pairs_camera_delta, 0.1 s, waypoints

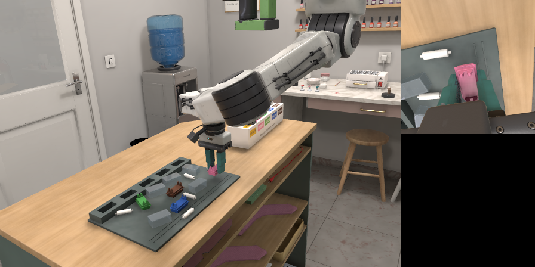R 49 109 1077, 6 93 35, 80 17 -58, 28. Base. Camera 531, -6 -94 -35

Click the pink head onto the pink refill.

position x=+12 y=-45 z=+17 rotation rx=-0.2 ry=-0.3 rz=-0.3 grip=-28 | base forward=+0 left=+0 turn_left=+0.0
